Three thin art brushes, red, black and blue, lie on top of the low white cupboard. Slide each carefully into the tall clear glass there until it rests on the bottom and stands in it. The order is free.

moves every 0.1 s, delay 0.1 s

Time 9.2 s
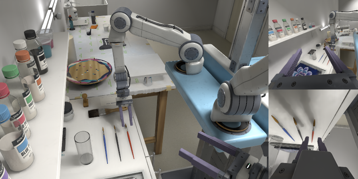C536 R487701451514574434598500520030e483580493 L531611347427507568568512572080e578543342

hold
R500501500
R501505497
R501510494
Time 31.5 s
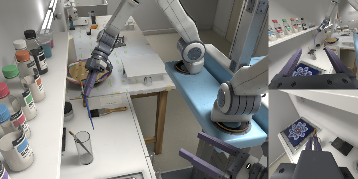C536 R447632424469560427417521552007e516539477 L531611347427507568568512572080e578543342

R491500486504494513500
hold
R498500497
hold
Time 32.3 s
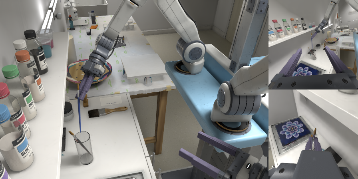C536 R443632418464558427410500544007e514540474 L531611347427507568568512572080e578543342

R497529495505500497500
R494542490510500496500
R492551485515499494500
R491556483517499493500
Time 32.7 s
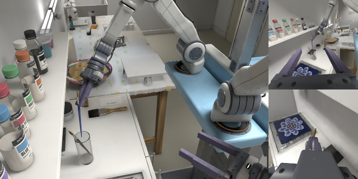C536 R442641417466563430410500544007e511543472 L531611347427507568568512572080e578543342

R491556482518500493500
R491555483517500493500
R492548485515500494500
R493539487512500495500
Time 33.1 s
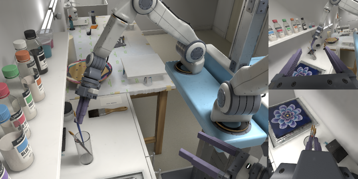C536 R439659411473578443410499543007e503552463 L531611347427507568568512572080e578543342

R496529491509500497500
R498522494
R499515497503500499500
R500511499502500499523
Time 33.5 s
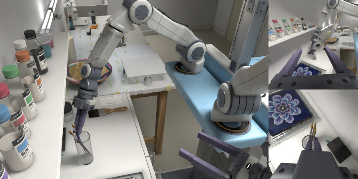C536 R438668408476584451410499543007e498559458 L531611347427507568568512572080e578543342

R499506500501500500500
hold
hold
R500500500
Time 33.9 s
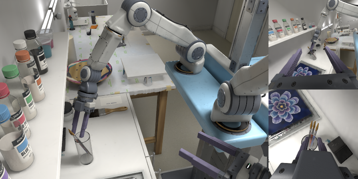C536 R437670408476584452410498543030e497561457 L531611347427507568568512572080e578543342

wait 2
R502497504
R505493509499500500500
R510487519497501498500
R515481528494502495540
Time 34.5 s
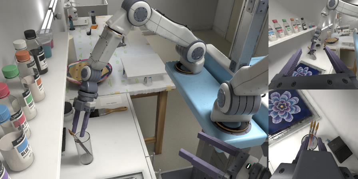C536 R438670409476584452409498542030e498560457 L531611347427507568568512572080e578543342

R521476538491503492540
R525473545490503491539
R526475546490502491500
R524477543492502493500
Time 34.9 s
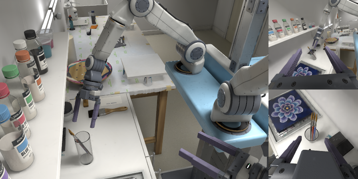C536 R444663419480582446411507545080e501553466 L531611347427507568568512572080e578543342

R519483534
R514488524
R508494514
hold
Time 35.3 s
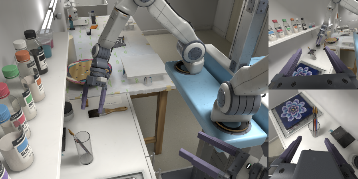C536 R450657431483579441412516546080e504548475 L531611347427507568568512572080e578543342

hold
hold
hold
hold
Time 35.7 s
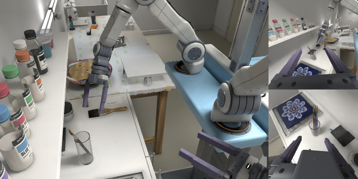C536 R451656433484579441412516546080e505547476 L531611347427507568568512572080e578543342

hold
hold
hold
hold
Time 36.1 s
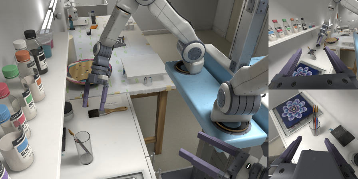C536 R451656433484579441412516546080e505547476 L531611347427507568568512572080e578543342

hold
hold
hold
hold
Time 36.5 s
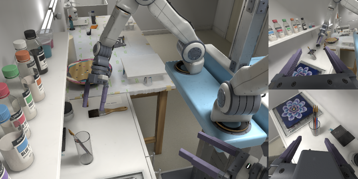C536 R451656433484579441412516546080e505547476 L531611347427507568568512572080e578543342

done
